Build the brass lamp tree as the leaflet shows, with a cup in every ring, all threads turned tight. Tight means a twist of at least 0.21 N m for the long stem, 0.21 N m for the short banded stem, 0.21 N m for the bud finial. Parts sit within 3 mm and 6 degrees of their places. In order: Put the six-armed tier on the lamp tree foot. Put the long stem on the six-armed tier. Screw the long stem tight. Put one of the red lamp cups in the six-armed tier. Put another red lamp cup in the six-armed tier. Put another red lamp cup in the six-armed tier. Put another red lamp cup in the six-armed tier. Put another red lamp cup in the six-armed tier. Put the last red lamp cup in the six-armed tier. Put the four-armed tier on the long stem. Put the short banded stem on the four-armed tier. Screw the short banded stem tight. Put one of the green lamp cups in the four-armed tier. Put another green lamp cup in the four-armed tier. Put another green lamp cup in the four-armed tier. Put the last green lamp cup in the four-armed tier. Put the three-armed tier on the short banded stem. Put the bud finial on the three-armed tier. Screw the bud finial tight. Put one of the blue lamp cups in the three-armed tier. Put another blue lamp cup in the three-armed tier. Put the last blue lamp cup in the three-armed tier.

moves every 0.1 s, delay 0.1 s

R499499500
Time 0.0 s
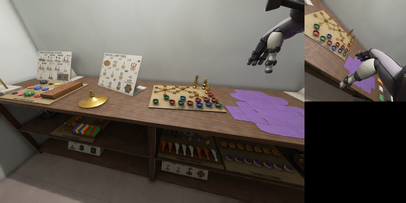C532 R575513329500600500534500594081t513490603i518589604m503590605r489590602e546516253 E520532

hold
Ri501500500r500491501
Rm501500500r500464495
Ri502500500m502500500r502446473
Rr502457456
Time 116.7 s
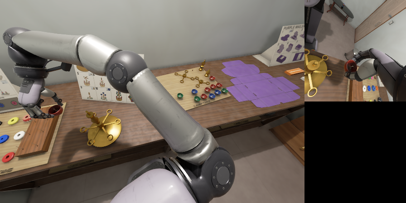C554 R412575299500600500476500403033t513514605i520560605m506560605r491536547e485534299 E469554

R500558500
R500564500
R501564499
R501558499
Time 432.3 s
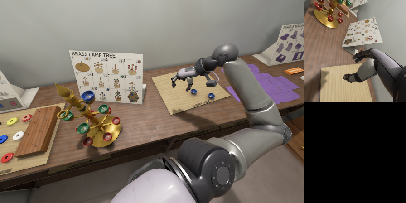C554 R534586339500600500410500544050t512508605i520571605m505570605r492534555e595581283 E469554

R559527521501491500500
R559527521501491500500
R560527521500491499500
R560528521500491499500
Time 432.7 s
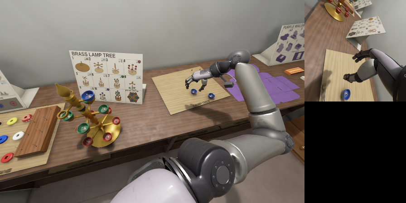C554 R555596346499600500406499534050t512508605i520571605m505570605r492534555e596585277 E469554

R559528521500491499500
R559528521501491499500
R559528520501491499500
R558529521501491499500
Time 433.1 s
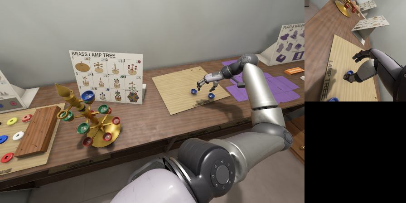C554 R575606354499600500403499524050t512508605i520571605m505570605r492534555e595583280 E469554

R555531520500491499500
R545531517500493498500
R533528512501495498500
R518519507
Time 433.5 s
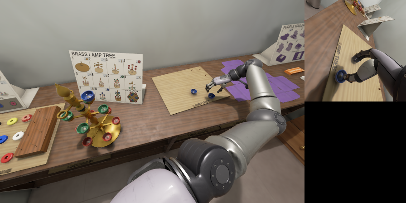C554 R593617360499600500401499514050t512508605i520571605m505570605r492534555e592578289 E469554

R508509503
hold
hold
hold
hold
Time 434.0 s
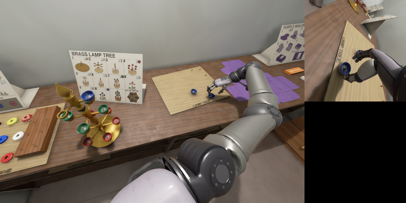C554 R597620361500600501401500513050t512508605i520571605m505570605r492534555e590576294 E469554

hold
hold
R498498500
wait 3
R499509499t500504500i500496500m500496500
R499519499t500505500i500495500m500495500
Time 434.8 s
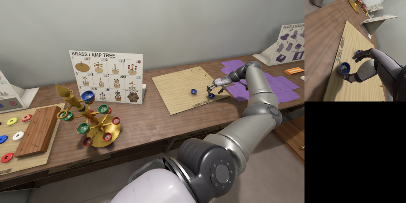C554 R596620361500600501401500513050t512508605i520571605m505570605r492534555e590576294 E469554

R499523499499500500500t500505500m500495500
R499520499t500504500i500495500m500495500
R499513499t500504500i500495500m500494500
Rt500504500i500494500m500494500
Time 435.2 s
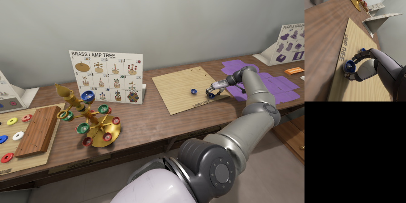C554 R596628361500600500401500513038t513513605i520564606m505564606r492534555e590576295 E469554

Rt500501500i500494500m500499500
Rt500502499i499499499m500498499
Rt500507499i499498499m500497499r500500499
Rt501510499m500496499r500500497
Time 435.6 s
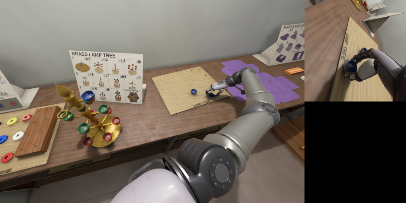C554 R596628361500600500401500513036t512513604i520561605m505562605r492534555e589576295 E469554

Rt501509499i500497500
R499498499i500496500m500495499
R499492499r500500498
R498484499t500508499r500500498
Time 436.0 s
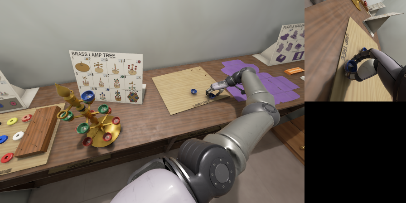C554 R597628361500600500401500513034t513515604i520561605m505562605r492534552e589576295 E469554

R496469500
R492455500r500500498
R482446502500499500500
R471443504500498500500
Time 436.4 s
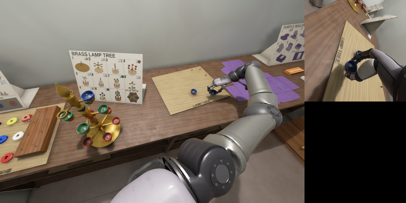C554 R595618361500600500401500513034t513515604i520561606m505561606r492534550e590576294 E469554

R458448506t501510498i499496499r500501498
R448455508500497500500t501509499
R441463509500497500500t500508499
R437469510500497500500r500501499
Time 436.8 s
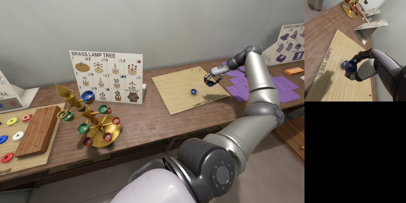C554 R581601364500600500401500510034t513515604i520561605m505561606r492535548e590574294 E469554

R434474511500497500500
R433477511500496500500t501510498
R432480511500496501500t501511498m500494498
R432481511500496501500t501512498i500495499r500501500
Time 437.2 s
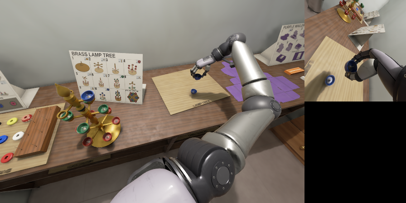C554 R559592368501600500400501506034t513515604i520561605m505561606r492536547e588571298 E469554

R432481511500497501500
R432481511500497500500
R432481510500497500500t500510499
R432481508500497500500t500511498
